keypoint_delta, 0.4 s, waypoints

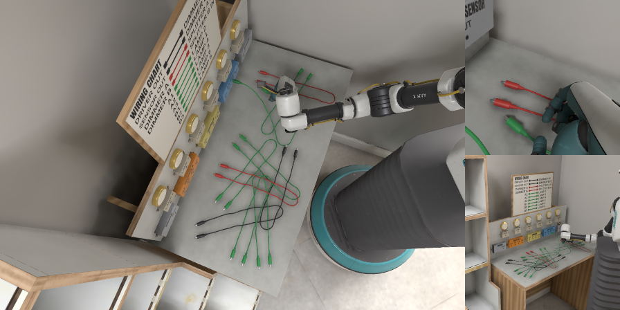R 91 1180 602, -32 93 15, 44 1 90, 10, tips 17 29 106, 18 64 108, 6 44 74, -10 40 66, -22 39 60. Base. Camera 1985, -6 96 29, 100 6 0

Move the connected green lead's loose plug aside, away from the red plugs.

R472520515497500496501500504t500501501i500500500m500500500r500500500l500500500
